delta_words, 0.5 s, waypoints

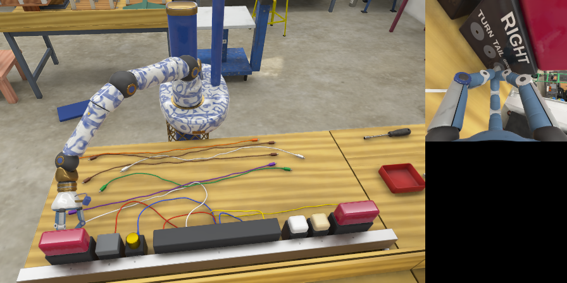R -455 900 428, 9 58 -81, -82 -43 -39, 1, tips 0 -11 144, 4 3 144, -11 3 144. Base. Camera 962, 2 72 70, 100 -2 0

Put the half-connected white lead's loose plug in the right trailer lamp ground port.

R right 0 tipnear 1 open 6t500496501i508503501m498504502 B500500501
